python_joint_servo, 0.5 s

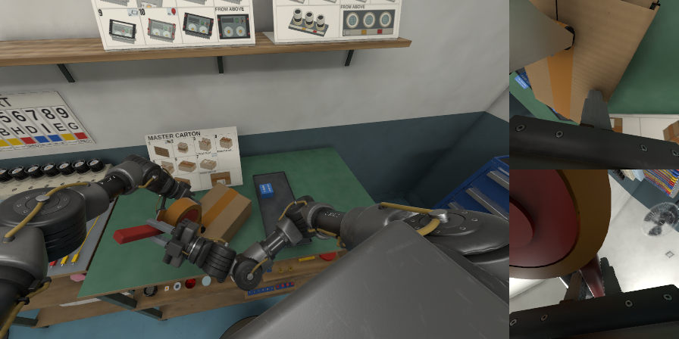R joints 40 14 -105 105 63 -12 -22, 469 90 288, 71 65 27, -33 65 -69, 22. L joints 79 -6 -116 40 -44 34 90, 610 -48 120, -12 -48 -87, 84 42 -34, 0. Torso joints 857. Base. Head -29 45. Camera 119 -40 755, 61 -34 -71, -49 -87 0
right.servo_j([0.699, 0.241, -1.824, 1.838, 1.098, -0.217, -0.390])
right.gripper.move(0.022)
left.servo_j([1.387, -0.097, -2.028, 0.704, -0.775, 0.595, 1.567])
left.gripper.move(0.000)
torso.move(0.857)
base.move(0.000, 0.000, 0.000)
head.move(-0.510, 0.790)

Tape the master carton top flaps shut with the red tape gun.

right.servo_j([0.650, 0.114, -1.843, 1.752, 1.109, -0.237, -0.495])
right.gripper.move(0.000)
left.servo_j([1.383, -0.103, -2.034, 0.691, -0.773, 0.599, 1.566])
